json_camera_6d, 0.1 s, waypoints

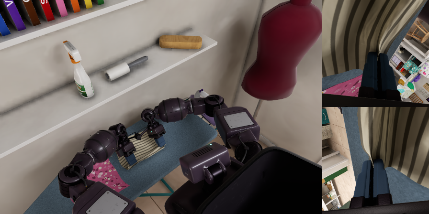R 3 198 1276, 41 90 14, -57 13 81, 2. L -145 277 1204, 41 90 16, 59 -12 -80, 2. Camera 1984, -2 -69 -72
{"right": {"position": [0.003, 0.198, 1.276], "rotation": [-0.714, 0.415, -0.564, -0.565, 0.133, 0.814], "gripper": 0.002}, "left": {"position": [-0.145, 0.277, 1.204], "rotation": [0.702, -0.419, 0.575, 0.585, -0.120, -0.802], "gripper": 0.002}}

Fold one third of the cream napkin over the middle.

{"right": {"position": [-0.026, 0.176, 1.311], "rotation": [-0.723, 0.405, -0.560, -0.524, 0.207, 0.826], "gripper": 0.004}, "left": {"position": [-0.175, 0.252, 1.235], "rotation": [0.713, -0.397, 0.578, 0.539, -0.217, -0.814], "gripper": 0.002}}
